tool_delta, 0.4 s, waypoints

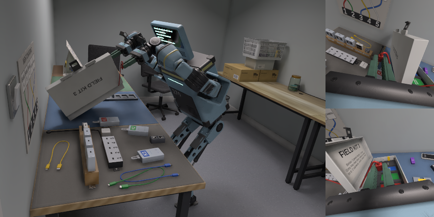R -286 286 1551, -72 50 -48, -56 -2 83, 15. L -174 283 1331, -73 50 -47, -55 0 84, 11. Base. Camera 630, 3 35 93, 100 -9 0

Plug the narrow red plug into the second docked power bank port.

R450510495500500501485 L443497486500500499489 B500500500
